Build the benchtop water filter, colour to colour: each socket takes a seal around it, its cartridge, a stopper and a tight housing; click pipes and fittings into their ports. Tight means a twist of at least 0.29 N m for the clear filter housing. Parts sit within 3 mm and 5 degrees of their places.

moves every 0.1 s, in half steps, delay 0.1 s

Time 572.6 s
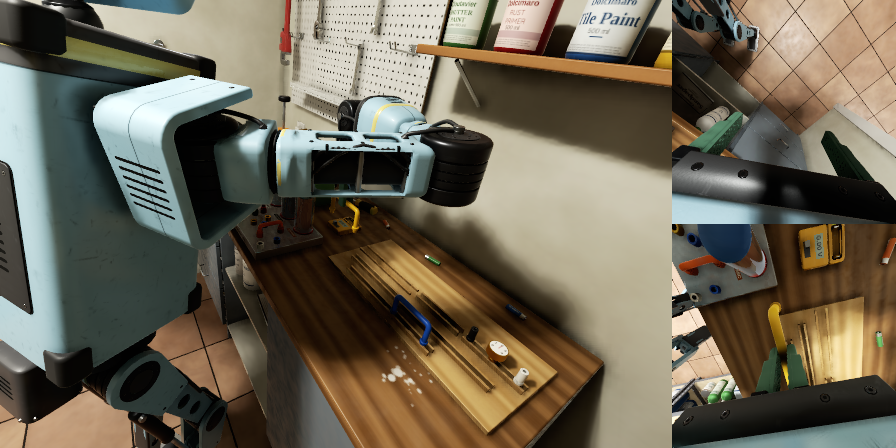C531 R510587430501600500585499553010e545534361 L329592476500600500410500543110e274568431

R401456556e474468600
R394488560500498502500e465480606
R394514560e457494606
R397534559e452504601
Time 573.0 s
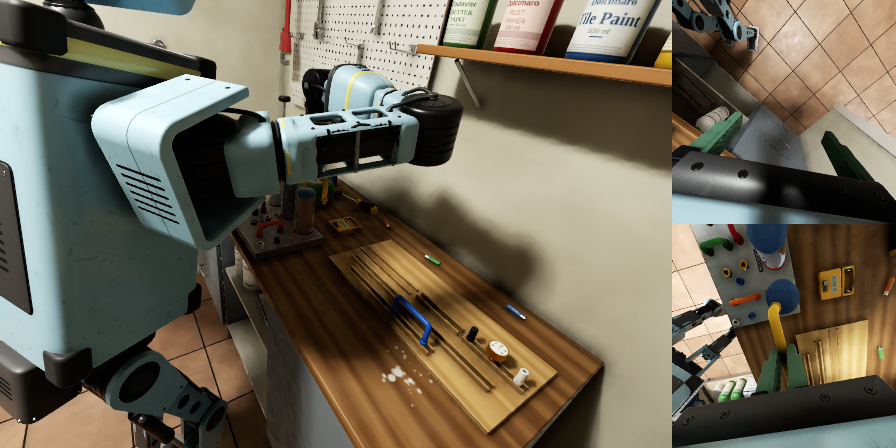C531 R487582443501600500584500554010e537529384 L329591476500600500410500543110e274568431

R402554554e446516596
R404564553
R405564555500498500500
R405566555
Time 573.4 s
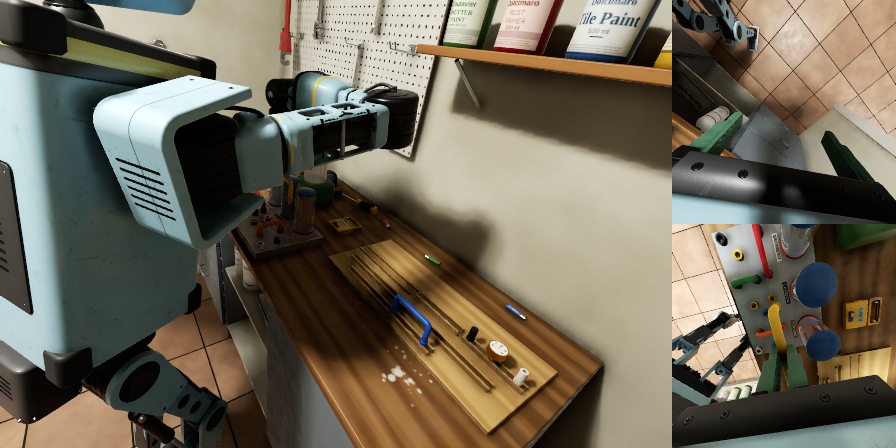C531 R467593454501600500584500554010e523534406 L329591476500600500410500543110e274568431

R408566552
R417560546
R433552538
R461542524
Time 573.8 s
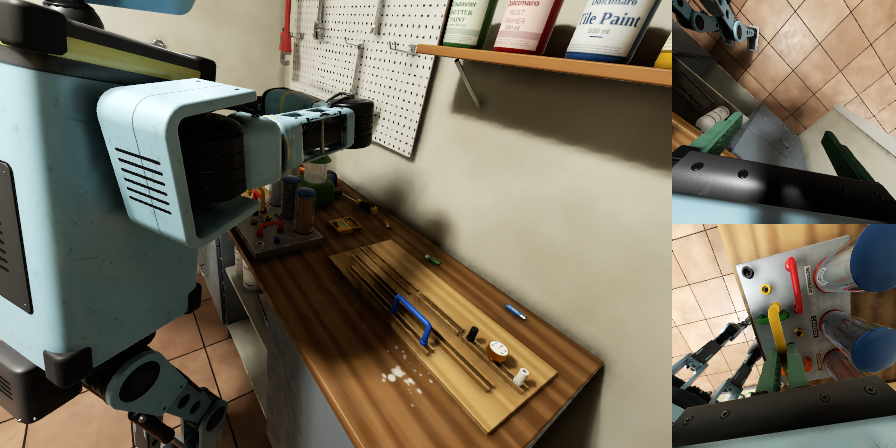C531 R448607464501600499584500555010e507542420 L329592476500600500410500543110e274568431

R486534510
R499518502
hold
hold
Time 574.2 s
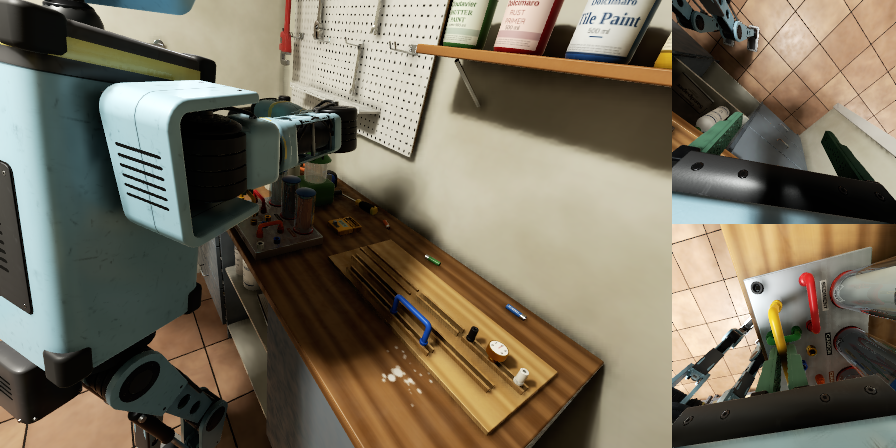C531 R444613466501600500584499555010e505545421 L329591476500600500410500543110e274568431

hold
R500504500
R502508500
R501510498
R501510498500502500500
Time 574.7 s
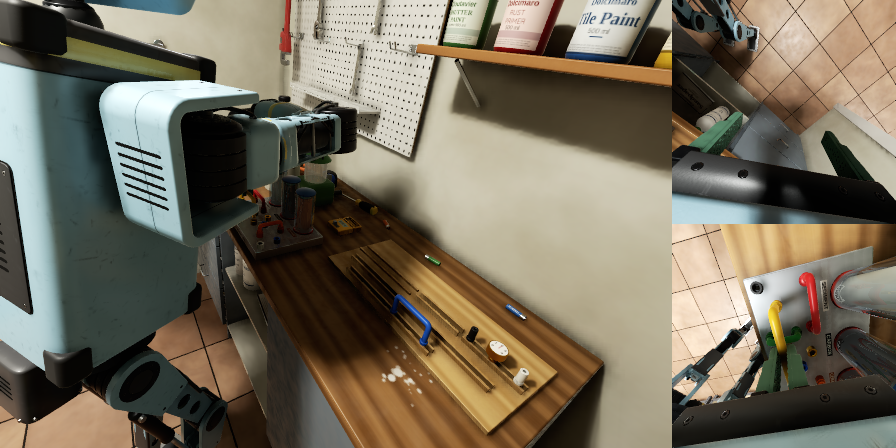C531 R444614466501600500584500555010e505545421 L329592476500600500410500543110e274568431

R502510500
R500510500
R500512500
R500512500
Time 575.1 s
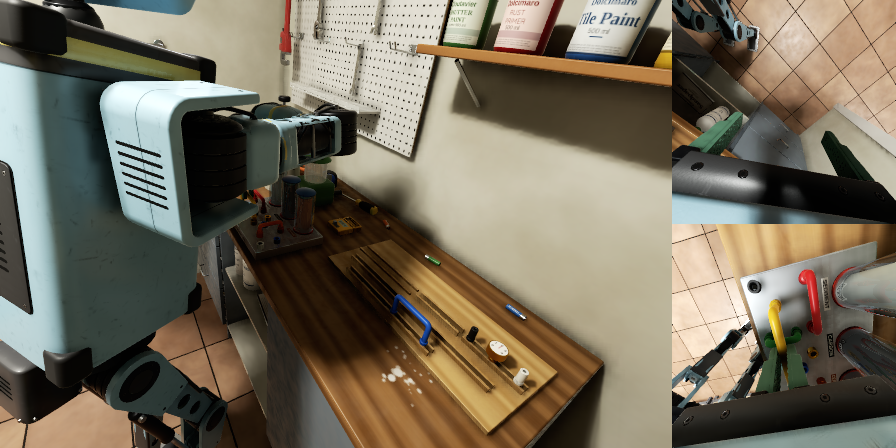C531 R444616466501600500584500554010e505547421 L329591476500600500410500543110e274568431

R502514500
R500512500
R500512500
R502516500
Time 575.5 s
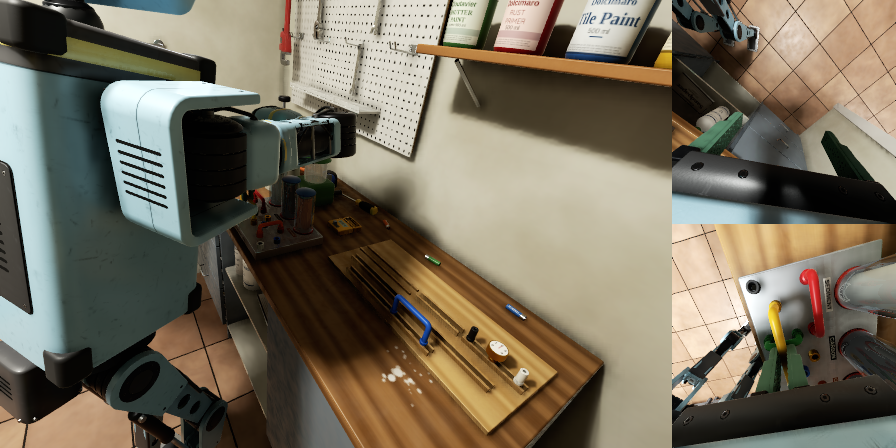C531 R444618466501600500584499554010e505547421 L329591476500600500410500543110e274568431

R502520500
R502524500
R502530500
R504532499
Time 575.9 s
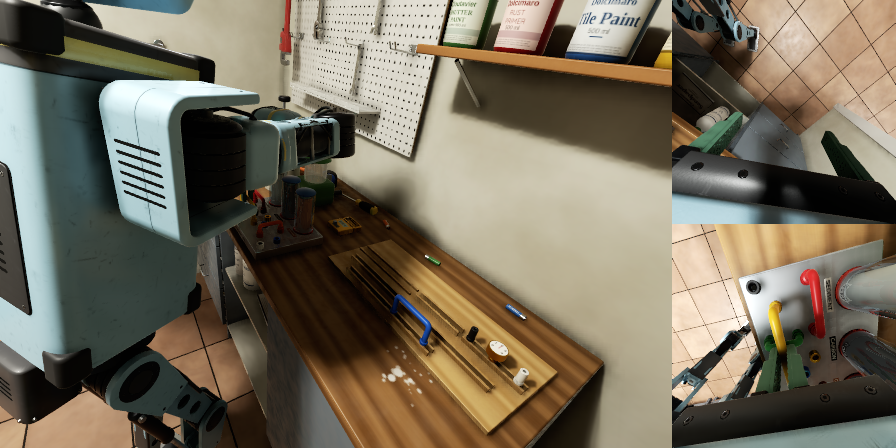C531 R444618466501600500584499554010e505548421 L328592476500600500410500543110e274568431

R502500501
L501500504
hold
hold
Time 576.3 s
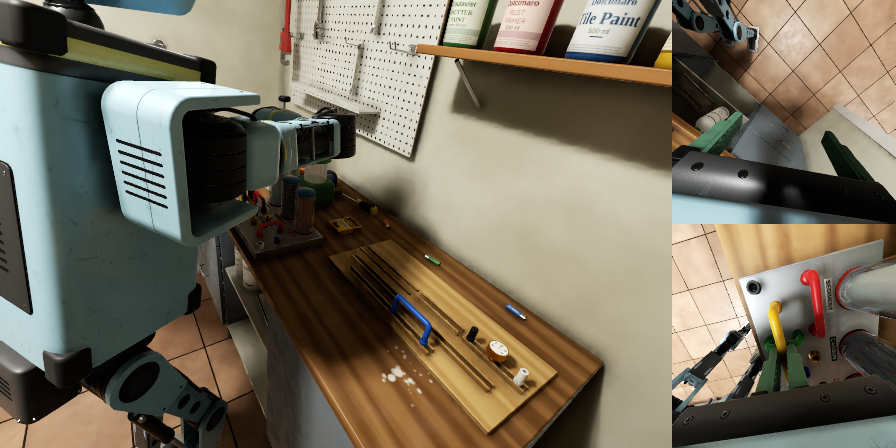C531 R444618466500600500584500554010e505548421 L329592476500600500410500543110e274569431

hold
hold
R504498499
R504496499
hold
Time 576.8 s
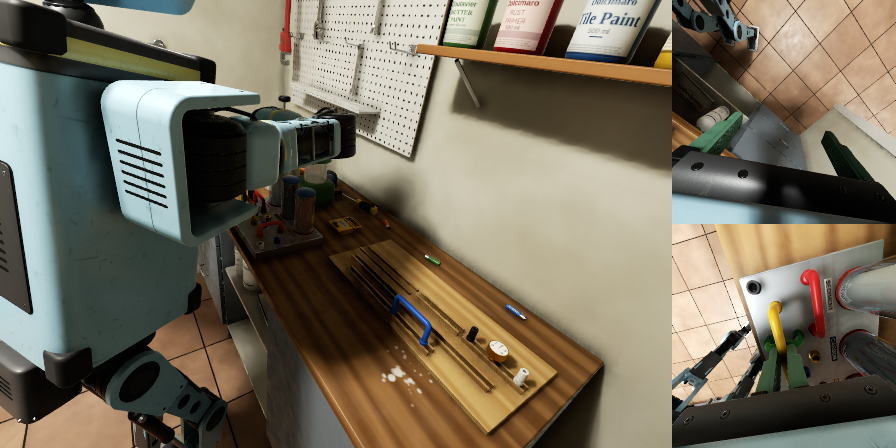C531 R444618466500600500584500554010e505548421 L328592476501600500410500543110e274568431

hold
R500500500500500500500
hold
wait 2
R502500500500500500521
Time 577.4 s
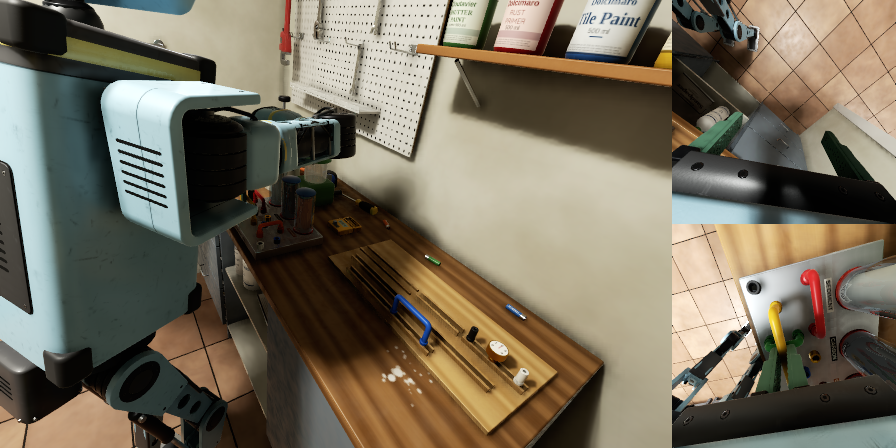C531 R444618466500600500584500554010e505548421 L329592476500600500410500543110e274568431

hold
hold
hold
hold
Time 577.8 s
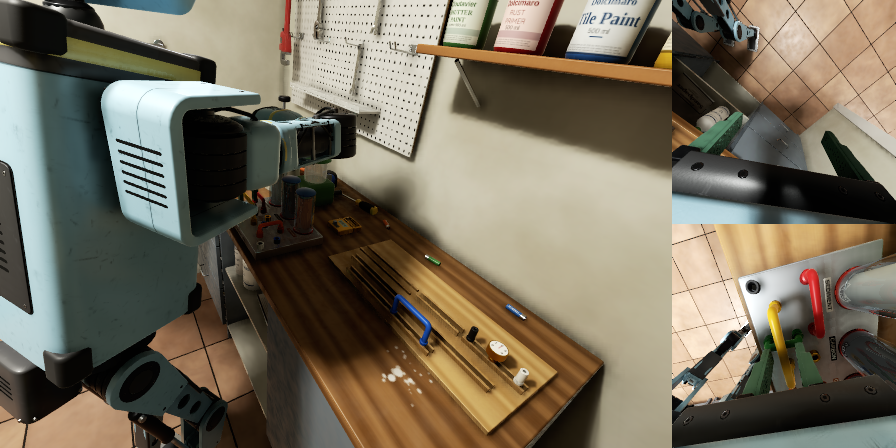C531 R444618466500600500584500554031e505548421 L329592476500600500410500543110e274568431

R500484498
R501464498
R505456497
R509460494
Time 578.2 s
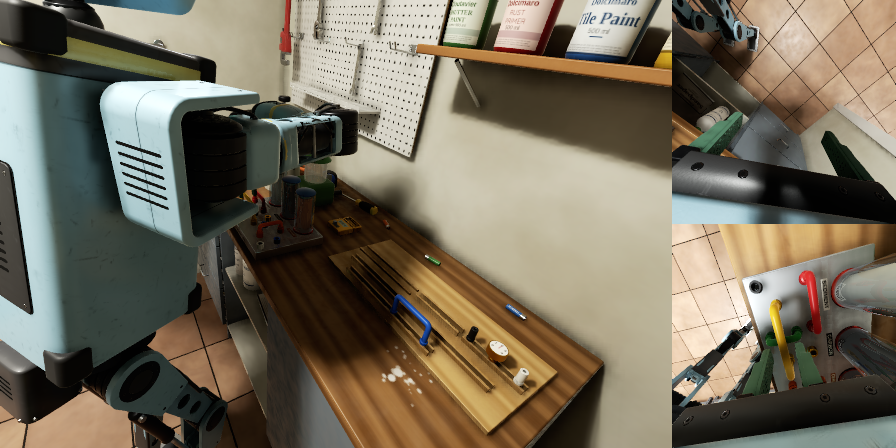C531 R445611466500600500584500554031e506544420 L328592476500600500410500543110e274568431

R520468482
R533482469
R557496450
R576502433
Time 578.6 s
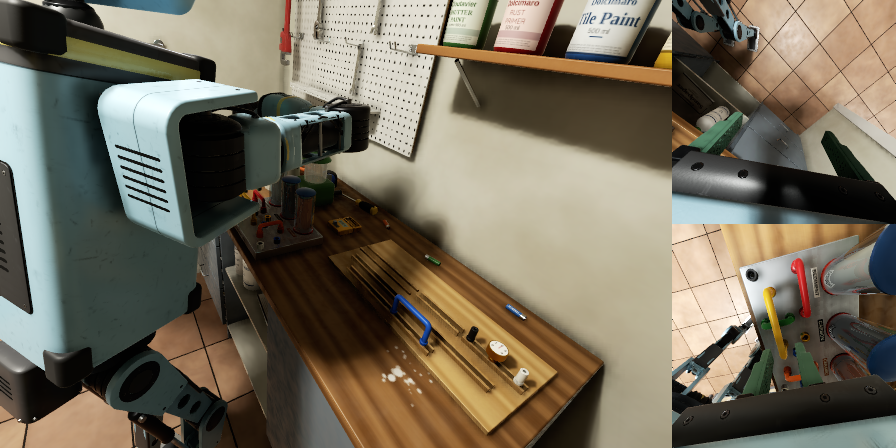C531 R453607459500600500584500554031e515542414 L328592476501600500410500543110e274568431

R587504422
R592504417
R594506414e575494398
R594506416e567492390
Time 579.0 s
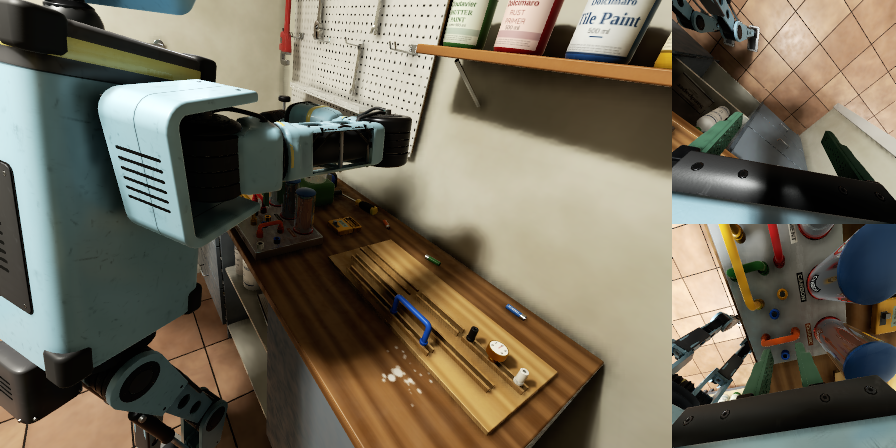C531 R473608441500600500584500554031e533541393 L329592476501600500410500543110e274569431

R592506417
R592504417
R594506416
R594504416500502498500
